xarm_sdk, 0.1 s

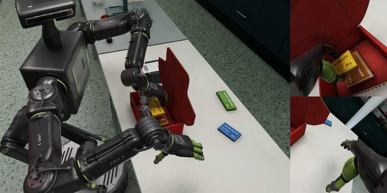R 499 -352 165, 0 1 -100, 94 35 0, 96, tips 15 -24 116, 21 118 117, 4 118 118, -13 119 114, -29 115 95. L 423 -54 94, -4 10 -99, -94 -35 0, 50, tips 14 -13 124, 24 -78 125, 6 -78 125, -10 -42 56, -22 -42 51. Base. Camera 412 -792 866, -3 72 -70, 100 5 1
right.set_servo_cartesian([499.0, -351.9, 164.7, -179.9, -0.4, 110.2])
right.set_gripper_position(850)
right.move_thumb(15.4, -24.0, 116.0)
right.move_index(21.2, 117.7, 117.0)
right.move_middle(3.8, 118.1, 118.3)
right.move_ring(-12.6, 118.8, 114.2)
right.move_little(-28.6, 114.6, 94.7)
left.set_servo_cartesian([423.5, -54.1, 93.5, -180.0, 6.2, -69.4])
left.set_gripper_position(439)
left.move_thumb(14.2, -13.1, 124.2)
left.move_index(23.5, -77.7, 125.2)
left.move_middle(6.3, -77.5, 125.1)
left.move_ring(-10.4, -42.1, 56.1)
left.move_little(-22.0, -42.1, 51.0)
base.move(0.0, 0.0, 0.0)

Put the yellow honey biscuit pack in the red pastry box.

right.set_servo_cartesian([499.2, -350.8, 164.3, -179.8, -0.4, 110.3])
right.move_thumb(14.8, -24.3, 116.1)
right.move_middle(3.9, 118.6, 118.0)
right.move_ring(-12.6, 118.0, 114.8)
right.move_little(-28.5, 114.7, 94.8)
left.set_servo_cartesian([423.6, -53.0, 59.3, -180.0, 5.8, -69.4])
left.set_gripper_position(307)
left.move_thumb(16.1, -36.2, 121.2)
left.move_index(23.3, -67.7, 124.2)
left.move_middle(6.0, -65.2, 122.1)
left.move_ring(-10.4, -42.9, 55.3)
left.move_little(-21.6, -42.1, 50.8)
base.move(0.0, 0.3, 0.0)
